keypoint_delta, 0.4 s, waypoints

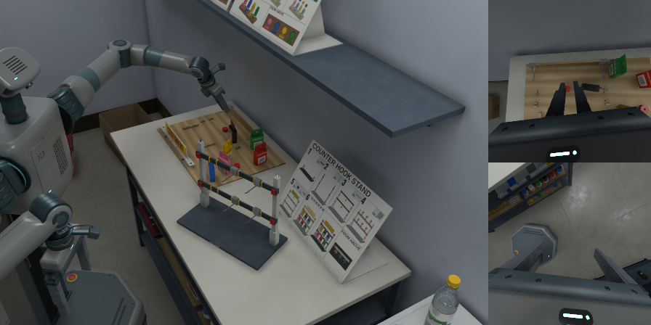R -430 985 790, 0 100 0, -12 0 -99, 128. L -88 1095 1873, 38 89 25, 56 -1 -83, 20. Base. Camera 1999, 0 60 80, 100 0 0

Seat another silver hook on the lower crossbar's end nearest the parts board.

R500500500 L492576669504499492510499495 B500500500
